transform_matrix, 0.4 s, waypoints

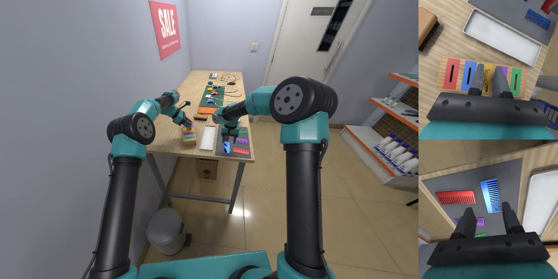R 655 -182 72, -1 0 -100, 22 97 0, 52. L 809 54 96, 4 -67 -74, -100 -6 0, 20. Camera 53 -8 626, 74 -7 -67, -9 -100 0
right matrix: -0.975 0.223 -0.005 0.655 0.223 0.975 -0.004 -0.182 0.004 -0.005 -1.000 0.072; gripper: 0.052
left matrix: 0.050 -0.998 0.041 0.809 -0.740 -0.064 -0.670 0.054 0.671 0.003 -0.742 0.096; gripper: 0.020

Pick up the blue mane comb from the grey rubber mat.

right matrix: -0.975 0.221 -0.010 0.673 0.221 0.975 0.000 -0.183 0.009 -0.003 -1.000 0.055
left matrix: 0.054 -0.997 0.050 0.797 -0.740 -0.073 -0.668 0.061 0.670 -0.001 -0.742 0.149
